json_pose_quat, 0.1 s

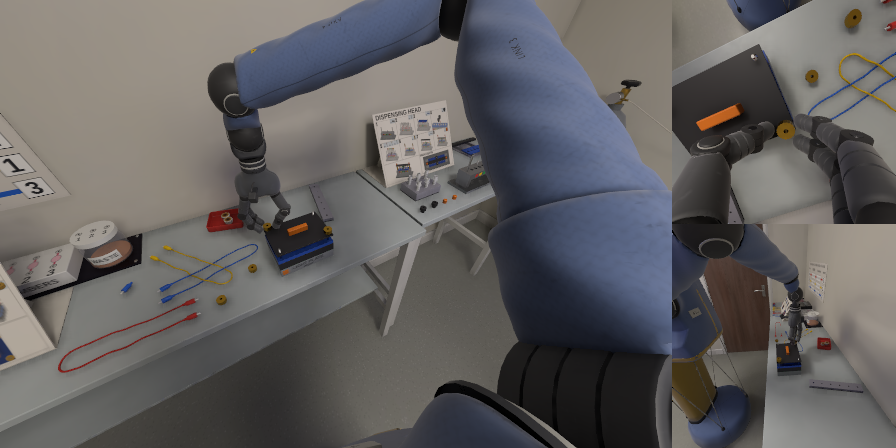R 705 -65 121, 0 0 -100, 35 94 0, 24, tips 0 -24 177, 15 22 178, -15 23 178. Base. Camera 134 -37 592, 69 -29 -66, -39 -92 0
{"arm": {"position": [0.705, -0.065, 0.121], "rotation": [0.002, -0.176, -0.984, -0.002], "gripper": 0.024, "thumb": [0.000, -0.024, 0.177], "index": [0.015, 0.022, 0.178], "middle": [-0.015, 0.023, 0.178]}, "base": [0.000, 0.000, 0.000]}

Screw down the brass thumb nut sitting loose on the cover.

{"arm": {"position": [0.705, -0.065, 0.122], "rotation": [0.001, 0.025, -1.000, -0.002], "gripper": 0.025, "index": [0.015, 0.023, 0.178]}}
